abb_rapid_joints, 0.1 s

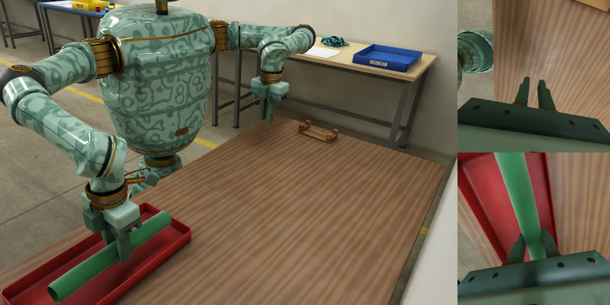R joints 107 57 -109 68 -111 96 -117, 554 -475 66, 1 0 -100, 99 12 1, 32. L joints 101 41 -88 120 130 -112 31, 413 145 114, 0 0 -100, 100 9 0, 18. Torso joints 301. Base. Camera 1047 -684 571, -60 62 -50, 71 70 2
T_ROB_R: MoveAbsJ [107.1,57.4,-109.1,68.0,-110.6,96.0,-116.6], vmax, fine, tool0;
T_ROB_R: g_MoveTo 32.4;
T_ROB_L: MoveAbsJ [101.1,40.9,-88.4,120.0,129.7,-112.0,31.0], vmax, fine, tool0;
T_ROB_L: g_MoveTo 17.7;
Set_torso [301.1];
Set_base [0.0,0.0,0.0];

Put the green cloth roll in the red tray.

T_ROB_R: MoveAbsJ [104.6,59.0,-108.6,70.3,-110.6,93.0,-114.4], vmax, fine, tool0;
T_ROB_R: g_MoveTo 22.4;
T_ROB_L: MoveAbsJ [101.1,41.0,-88.4,120.2,129.7,-112.0,31.1], vmax, fine, tool0;
Set_base [0.1,0.1,0.0];
